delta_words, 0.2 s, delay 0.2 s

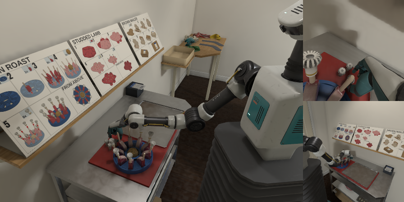R -187 820 854, -8 98 -19, -92 0 40, 20, tips 15 23 124, 15 72 125, 6 43 74, -10 40 66, -22 39 60. Base. Camera 884, 2 54 84, 100 -3 0

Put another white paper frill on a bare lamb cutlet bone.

R right 1 down 7 tipaway 0 close 8t500506500i500494500m500500500r500500499l501500500 B500500500
